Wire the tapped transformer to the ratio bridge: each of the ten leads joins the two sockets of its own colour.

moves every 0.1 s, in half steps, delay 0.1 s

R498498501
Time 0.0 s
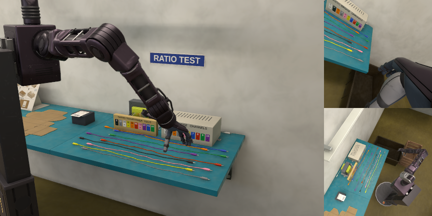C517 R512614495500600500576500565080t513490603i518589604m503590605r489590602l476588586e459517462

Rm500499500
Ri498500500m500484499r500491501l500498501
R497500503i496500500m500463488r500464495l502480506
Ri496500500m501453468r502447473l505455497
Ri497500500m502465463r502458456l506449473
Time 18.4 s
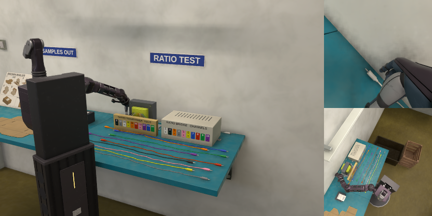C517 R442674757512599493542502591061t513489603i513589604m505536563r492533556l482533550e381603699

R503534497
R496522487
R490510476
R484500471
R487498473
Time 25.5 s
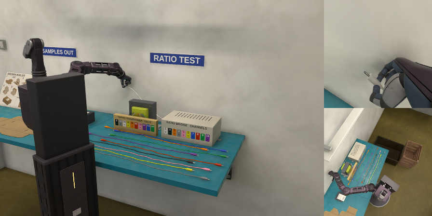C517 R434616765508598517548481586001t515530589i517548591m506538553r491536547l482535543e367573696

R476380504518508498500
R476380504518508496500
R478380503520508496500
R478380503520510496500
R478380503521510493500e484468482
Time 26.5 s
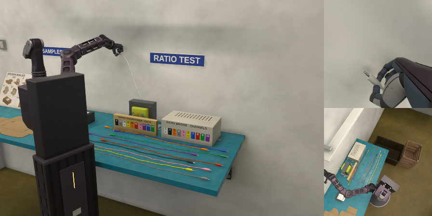C517 R424560768521587544556453568001t515530589i517548591m506538553r491536547l482535543e359558688

R480384496518510490500
R477386488517510488500
R476392478517512488500e503474484
R473394469517512488500
R472402461515514487500
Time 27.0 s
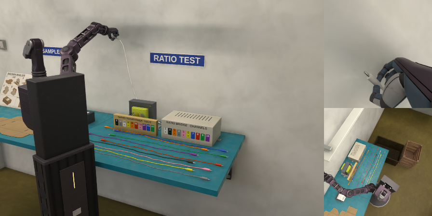C517 R419530766533577554557438554001t515530589i517548591m506538553r491536547l482535543e361551684

R472410452512516486500
R473418448510516486500
R472424446509516489500
R475434449507514489500
R483448459506510492500
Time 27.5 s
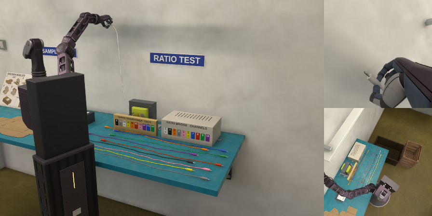C517 R413510754548568555556428541001t515530589i517548591m506538553r491536547l482535543e357547680

R489468474504506494500t502508497i500491495
R494484487t502505499i500494497
Ri501495497
hold
hold
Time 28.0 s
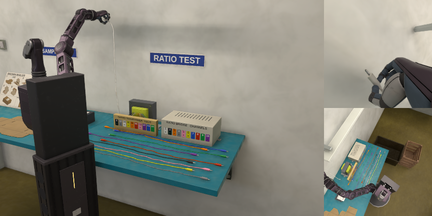C517 R412506751551566555555426538002t516528591i516548591m506538553r491536547l482535543e356546679

hold
hold
hold
R501500496
hold
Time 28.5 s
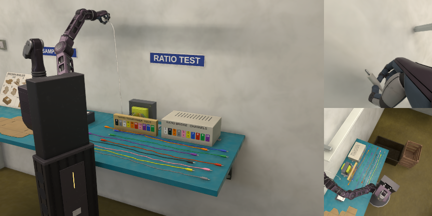C517 R412506751551566555555426538002t516528591i516548591m506538553r491536547l482535543e356546679

hold
hold
hold
hold
R499498496
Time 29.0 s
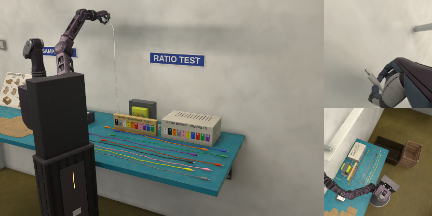C517 R412506751551566555555426538002t516528591i516548591m506538553r491536547l482535543e356546679

hold
hold
Rt500507497
hold
hold
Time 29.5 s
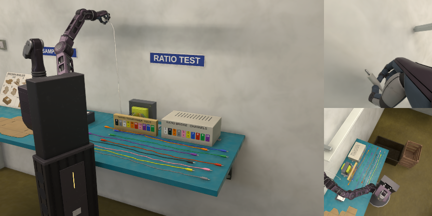C517 R412506751551566555555426538002t516529591i516548591m506538553r491536547l482535543e356546679

hold
hold
hold
hold
R488500483499502498500
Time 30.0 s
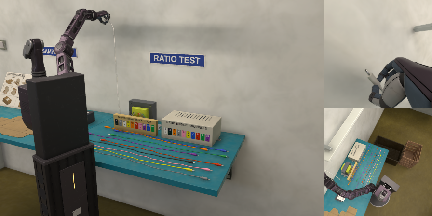C517 R412506751551566555555426538002t516529591i516548591m506538553r491536547l482535543e356546679

R478500465499506498500
R460498441501510497500e438512482
R447496422501512497500
R436498405501514497500t500507496i501494497
R433500398501516497500t499508496i501493497
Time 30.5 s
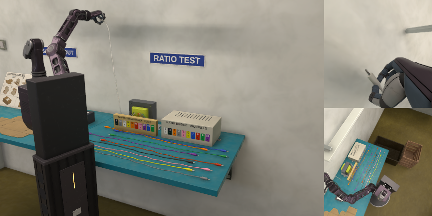C517 R404506739555565552556425534002t516529591i516548591m506538553r491536547l482535543e345549676

R433500396501518497500t500510495i502491496
R433500396499518496500t500511495i502490495
R434502393499520498500t501512494i501489493
R441508391498522501500t502513493i500488492e455538485
R472532400496524506500e472542503
